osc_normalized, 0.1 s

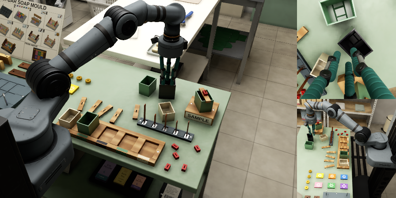R 660 -190 105, -1 0 -100, 93 38 -1, 27. Base. Camera -326 -527 847, 71 31 -63, 42 -91 3

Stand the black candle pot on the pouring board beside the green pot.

[-0.002, 0.002, -0.028, 0.000, 0.000, 0.000, 0.57, 0.000, 0.000, 0.000]
